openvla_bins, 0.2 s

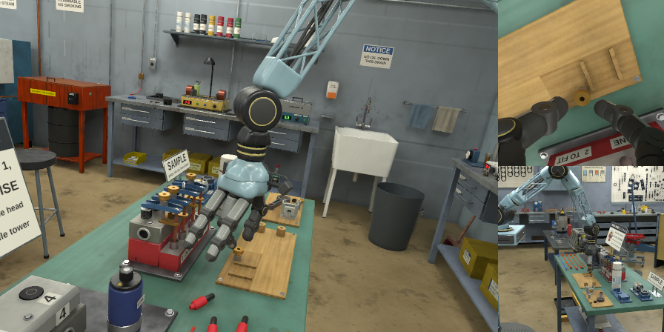R -19 150 784, -12 95 27, -61 14 -78, 31, tips 0 -28 176, 30 124 157, 0 26 178, -30 124 157. Camera 415, 12 -96 -27

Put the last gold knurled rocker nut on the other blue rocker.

127 133 128 128 128 128 52 128 128 128 128 128 128 128 128 128 128 128 128
